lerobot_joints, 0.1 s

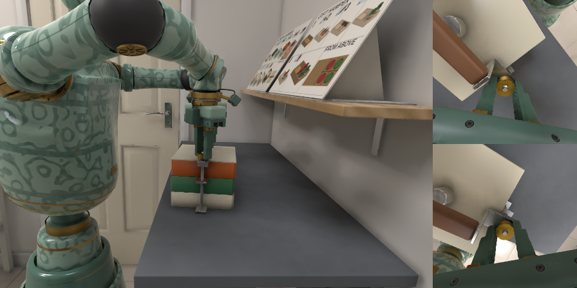R joints 116 39 -106 116 129 -95 67, 425 -150 164, 0 1 -100, 58 -81 -1, 27. L joints 98 22 -86 102 130 -114 -31, 448 53 160, 0 0 -100, -53 85 0, 25. Torso joints 324. Base. Camera 415 -803 335, 6 97 -22, 100 -6 4
{"right_j1.pos": 115.6, "right_j2.pos": 39.5, "right_j3.pos": -106.0, "right_j4.pos": 116.0, "right_j5.pos": 129.3, "right_j6.pos": -95.1, "right_j7.pos": 66.6, "right_grip.pos": 24, "left_j1.pos": 98.4, "left_j2.pos": 22.0, "left_j3.pos": -86.4, "left_j4.pos": 101.6, "left_j5.pos": 129.6, "left_j6.pos": -114.4, "left_j7.pos": -30.5, "left_grip.pos": 23, "t1.pos": 324.0, "forward.pos": 0.0, "left.pos": 0.0, "turn_left.pos": 0.0}

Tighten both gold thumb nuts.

{"right_j1.pos": 120.5, "right_j2.pos": 38.1, "right_j3.pos": -111.7, "right_j4.pos": 116.5, "right_j5.pos": 129.7, "right_j6.pos": -90.5, "right_j7.pos": 92.6, "right_grip.pos": 0, "left_j1.pos": 93.8, "left_j2.pos": 22.0, "left_j3.pos": -81.2, "left_j4.pos": 102.2, "left_j5.pos": 129.7, "left_j6.pos": -120.8, "left_j7.pos": -55.5, "left_grip.pos": 0, "t1.pos": 323.8, "forward.pos": 0.0, "left.pos": 0.0, "turn_left.pos": 0.0}
